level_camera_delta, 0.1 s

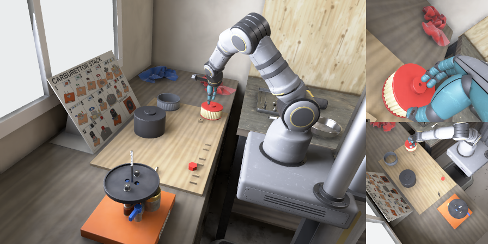R 173 499 1106, 0 100 0, 33 0 95, 44, tips 13 11 104, 20 68 105, 5 68 105. Base. Camera 1430, 4 49 87, 100 -9 0

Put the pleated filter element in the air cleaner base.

R518508536500506500501t499500500i500500500m500500500 B500500500
